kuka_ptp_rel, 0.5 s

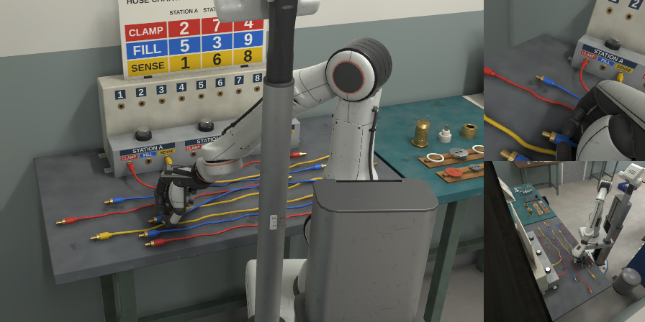R joints -55 -7 145 -82 7 117, 312 395 -1, -13 32 -94, 93 38 0, 0, tips 25 52 153, 26 82 156, 9 64 89, -15 60 80, -31 60 72. Torso joints 451. Base. Camera -1028 272 926, 87 -5 -49, -5 -100 2

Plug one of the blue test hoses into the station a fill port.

PTP_REL {A1 -0.04, A2 0.12, A3 0.01, A4 -1.22, A5 0.02, A6 1.25}
GRIP(4.8)
SET_thumb({thumb_x -1.1, thumb_y -11.8, thumb_z 3.4})
SET_index({index_x -1.7, index_y 11.9, index_z 3.3})
